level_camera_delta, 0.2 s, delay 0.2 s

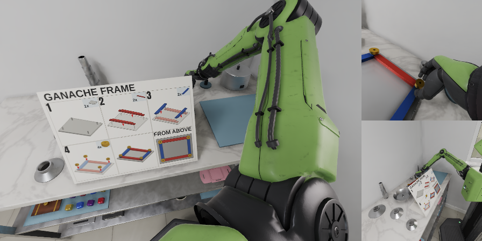R 34 454 639, -24 97 3, -31 -11 94, 36, tips 16 21 124, 24 72 125, 6 72 125, -10 40 66. Base. Head -38 48. Camera 493, 0 74 67, 100 0 0

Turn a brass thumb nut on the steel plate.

R498500500500480486502t500498501i500499500m500500500r500500500 B500500500
